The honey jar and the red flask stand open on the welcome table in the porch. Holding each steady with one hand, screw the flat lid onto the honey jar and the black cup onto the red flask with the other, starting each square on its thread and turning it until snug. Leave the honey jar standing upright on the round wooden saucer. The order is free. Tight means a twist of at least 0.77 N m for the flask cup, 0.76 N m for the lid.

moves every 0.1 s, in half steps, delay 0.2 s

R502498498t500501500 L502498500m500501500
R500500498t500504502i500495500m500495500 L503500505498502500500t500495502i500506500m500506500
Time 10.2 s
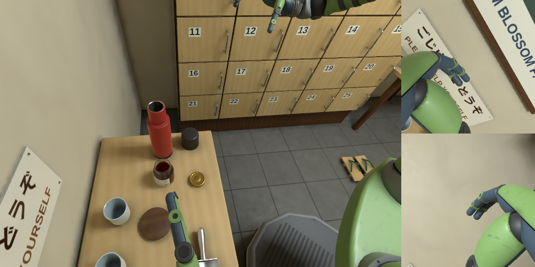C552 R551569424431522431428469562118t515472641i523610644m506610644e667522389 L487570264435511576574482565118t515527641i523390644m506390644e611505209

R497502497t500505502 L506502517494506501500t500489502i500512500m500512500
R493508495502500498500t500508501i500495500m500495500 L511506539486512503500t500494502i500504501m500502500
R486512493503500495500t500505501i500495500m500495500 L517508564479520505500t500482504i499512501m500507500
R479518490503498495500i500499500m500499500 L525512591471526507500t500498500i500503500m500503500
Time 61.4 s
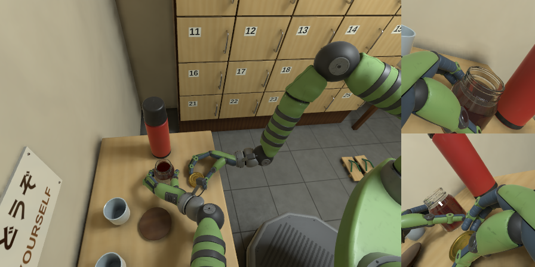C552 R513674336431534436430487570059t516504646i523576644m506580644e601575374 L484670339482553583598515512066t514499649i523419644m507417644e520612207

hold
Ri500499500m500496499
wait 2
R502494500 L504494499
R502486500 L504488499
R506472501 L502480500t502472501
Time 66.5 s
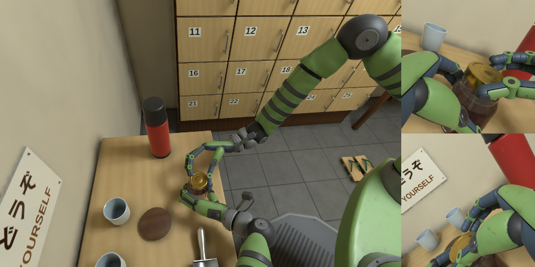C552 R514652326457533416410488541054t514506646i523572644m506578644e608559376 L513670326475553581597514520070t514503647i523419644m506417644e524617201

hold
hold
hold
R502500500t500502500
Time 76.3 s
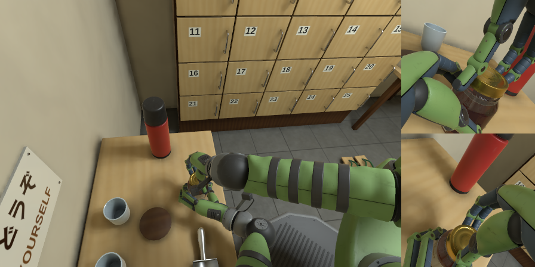C552 R512654324500600499458501591058t515506646i523579644m506579644e612566275 L513670326475553581597515520071t514503647i523418644m506417644e523617201

R505506503502542498500
R505506503502540498500
R505506503500538498500
R505506503500526500500
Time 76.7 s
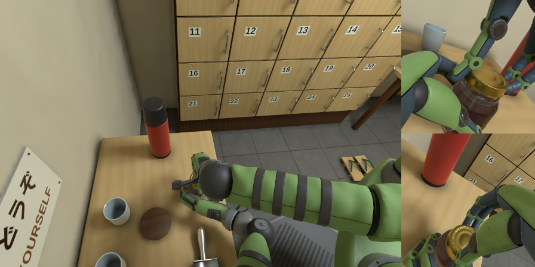C552 R512654323499600500488500599058t516506647i523579644m506579644e607577276 L513670326475553581597515520071t514503647i523418644m506417644e523617201

R505506503500514500500
hold
hold
R502498502500500500500
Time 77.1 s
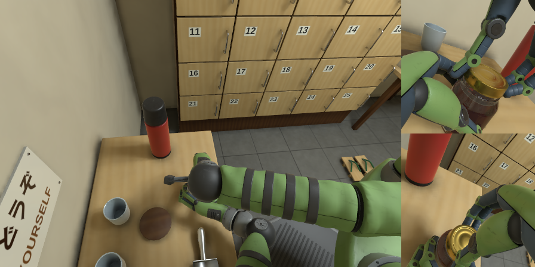C552 R512654323500600500507500600058t516506647i523579644m506579644e604580279 L513670326475553581597515520071t514503647i523418644m506417644e523617201

hold
hold
hold
R502498500500500500500t502536500
hold
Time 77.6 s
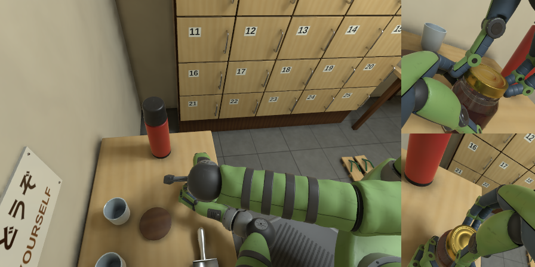C552 R511654323499600499508501600058t516506647i523579644m506579644e604580279 L513670326475553581597515520071t515503647i523418644m506417644e523617201

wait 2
Rt502535501i497475494
R504498501t501516502i499488498m500493499
Rt500499500i501500500m500499500
Rt500499500i500501500m500501500
Rt500499500i500501500m500502500
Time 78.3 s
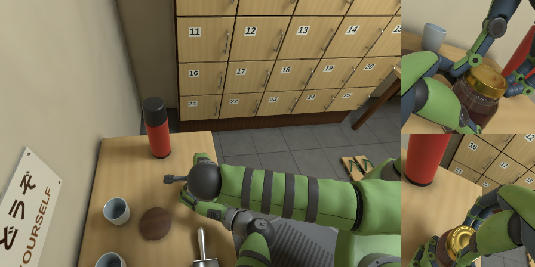C552 R511654323500600499508501600059t516505646i523579644m506580644e604580279 L513670326475553581597515520071t514503647i523418644m506417644e523617201

Rt500499500i500502500m500502500
Rt500498500i500503500m500503500
Rt500491498i500509499m500508499
Rt500489497i500507499
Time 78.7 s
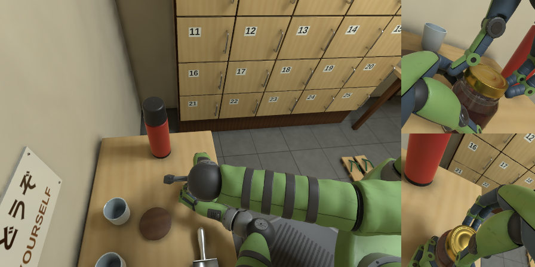C552 R512654323500600499508501600065t516502646i523582644m506582645e604580279 L513670326475553581597515520071t515503647i523418644m506417644e523617201

Rt500493498i500504500
R502498500t500496499
R504500499500496500500
R506500501500490500500t500496499
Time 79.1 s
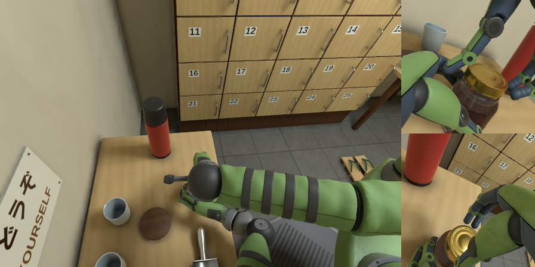C552 R512654324500600499508501600080t515494644i523589643m506589644e604580279 L513670326475553581597515520071t515503647i523418644m506417644e523617201

R509502502500464500500
R507500505500434500500t500497499
R507498505500406500500t500500499
R507496503500394500500t500501500 Lt502468503
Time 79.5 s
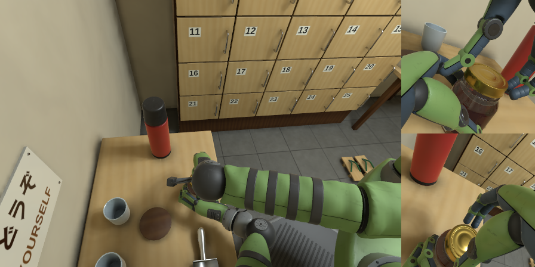C552 R512654324500600499496501600083t515491643i523589644m506589644e606578278 L513670326475553581597515520071t515503647i523418644m506417644e524617201

R507498505500392502500
R505500505500392502500
R506502507500392500500t498500500
R505502505500392500500t497499500
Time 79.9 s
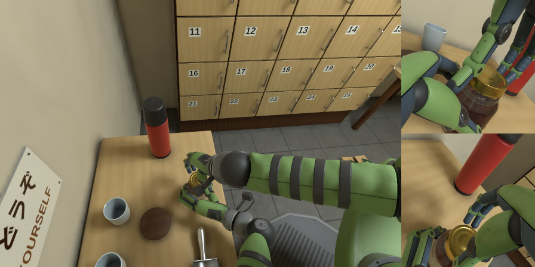C552 R513654324501600499439501579081t517493644i523589644m506589644e613562277 L513670326475553581597515520071t514503647i523418644m506417644e523617201

R503498503498396502500
R501494504497404503500
R499492504497410503500e486466727
R497492505496412501500e488498716
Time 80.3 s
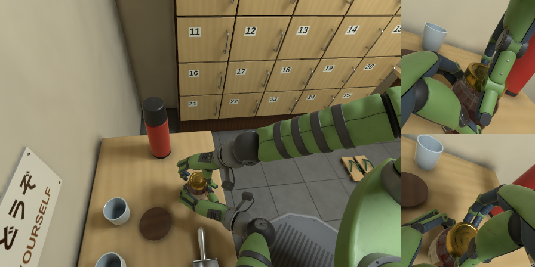C552 R513655325501600501404501527082t515492644i523589644m506589644e612541303 L513670326475553581597515520070t515503647i523418644m506417644e523617201

R497494505498412500500t501500500e490524699
R497492507498428500500
R499494506496456501500
R501494504496482501500
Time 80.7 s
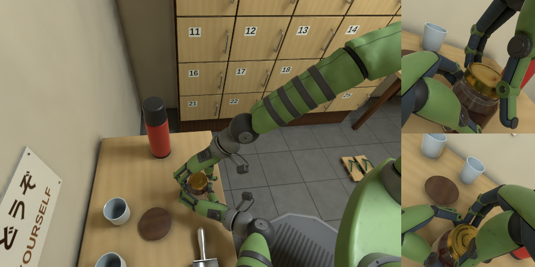C552 R513655325501600501403501475082t515492644i523589644m506589644e610538339 L513670326475553581597515520070t515503647i523418644m506417644e524617201

hold
Rt500503500i500494500m500494500
Rt500509501i500489500m500489500
Rt499511502i500488500m500488500
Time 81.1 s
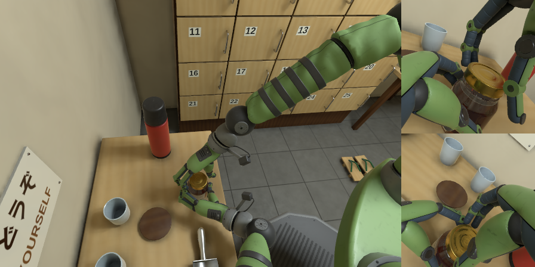C552 R513654325500600500407500462082t515492644i523589644m506589644e610541352 L513670326475553581597515520070t515503647i523418644m506417644e524617201

R502500502t499512502i500488500m500488500
Rt500501500i500499500m500499500
Rt501514503i499492498m500497499
Rt501529503i498482495m500492497
Rt502541502i497474493m500487496
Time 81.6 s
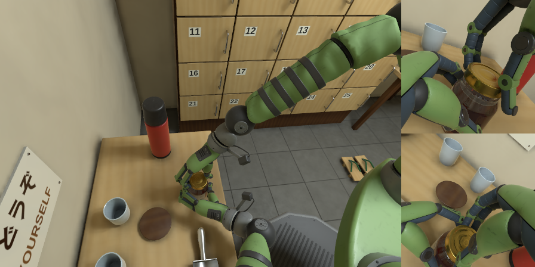C552 R512654325500600500407500462063t515501645i524580644m506579644e610541352 L513670326475553581597515520070t515503647i523418644m506417644e524617201

R502502502t502538501m500486496
R502506502t503539501i497473493m500484496
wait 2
R504508501500530500500
R504510499500560500500
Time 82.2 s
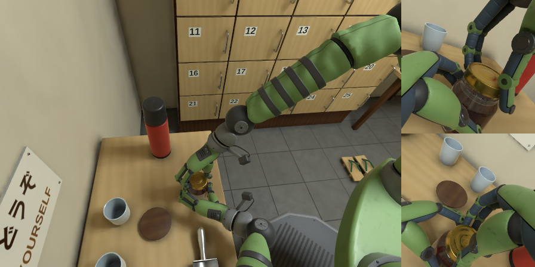C552 R513654325500600500407500462058t514506647i524579644m506579644e610541352 L513670326475553581597515520070t515503647i523418644m506417644e524617201

R506510499502584500500
R506510499502590500500e505494290
R504510499502592500500e508524276
R504510501502596500500e511556272
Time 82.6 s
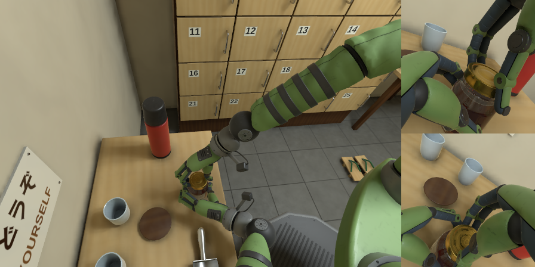C552 R513654325501600499401501488058t514506647i524579644m506579644e610537336 L513670326475553581597515520070t514503647i523418644m506417644e524617201

R504508501502592502500e513582280
R504508501504582501500t502540500m500486496e513596316
R504508501504572501500e507600359
R504508501504568499500e504600390
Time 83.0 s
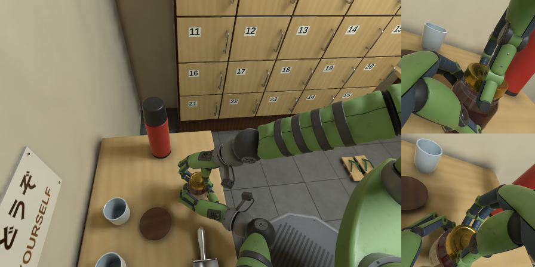C552 R513654324501600498406501535058t514506647i524579644m506579644e612543299 L513670326475553581597515520070t514503647i523418644m506417644e523617201

R502508502502566500500e498600412
R502508502502566500500
R504508501502564500500
R505508503502566500500t507540501m500485496
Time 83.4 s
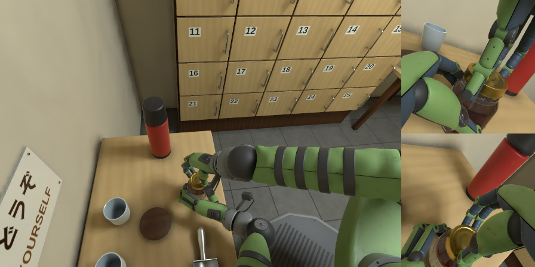C552 R512654324500600499433501574058t513506646i524579644m506579644e614558279 L513670326475553581597515520070t514503647i523418644m506417644e523617201

R505508503502558500500
R505508503502546500500t511539501
R505508503502534500500
R505508503500528500500t514538501
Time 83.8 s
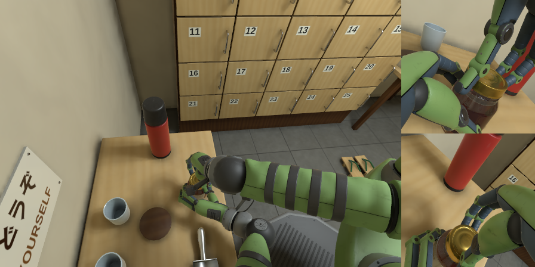C552 R512654324500600499460500591057t508507646i525579644m506579644e611571273 L513670326476553581597515520070t514502647i523418644m506417644e523617201

R505508503500526498500
R505508503500526498500t516538501
R502498500500494500500 L502496500500500500500t505468503
Rt517538500
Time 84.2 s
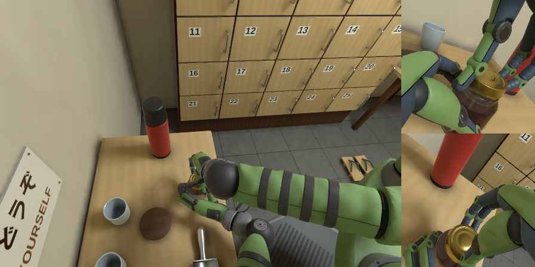C552 R512654323499600500478500598056t507508647i526578644m507579644e610575273 L513670326476553581597514519070t513502647i523418644m506416644e524617200

hold
hold
R502500500
R502500500500508500500
